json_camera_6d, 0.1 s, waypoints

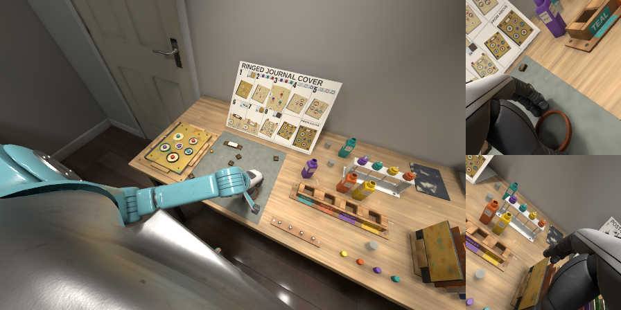R 446 201 311, 0 63 78, 56 -64 52, 96, tips 15 -12 123, 21 106 124, 4 106 125. L 68 134 644, 0 63 78, -60 62 -50, 64, tips 15 -7 124, 24 -86 125, 6 -86 125. Base. Head 34 51. Camera 598, 0 -63 -78
{"right": {"position": [0.446, 0.201, 0.311], "rotation": [-0.829, -0.434, 0.353, 0.560, -0.642, 0.524], "gripper": 0.096, "thumb": [0.015, -0.012, 0.123], "index": [0.021, 0.106, 0.124], "middle": [0.004, 0.106, 0.125]}, "left": {"position": [0.068, 0.134, 0.644], "rotation": [0.801, 0.464, -0.378, -0.598, 0.624, -0.503], "gripper": 0.064, "thumb": [0.015, -0.007, 0.124], "index": [0.024, -0.086, 0.125], "middle": [0.006, -0.086, 0.125]}, "base": [0.000, 0.000, 0.000], "head": [0.594, 0.889]}

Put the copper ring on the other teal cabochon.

{"right": {"position": [0.446, 0.201, 0.312], "rotation": [-0.829, -0.434, 0.353, 0.559, -0.643, 0.523], "gripper": 0.096, "thumb": [0.015, -0.012, 0.123], "index": [0.021, 0.106, 0.124], "middle": [0.004, 0.106, 0.125]}, "left": {"position": [0.067, 0.136, 0.645], "rotation": [0.797, 0.468, -0.382, -0.605, 0.615, -0.506], "gripper": 0.055, "thumb": [0.015, -0.012, 0.124], "index": [0.024, -0.081, 0.125], "middle": [0.006, -0.081, 0.126]}, "base": [0.000, 0.000, 0.000], "head": [0.583, 0.890]}
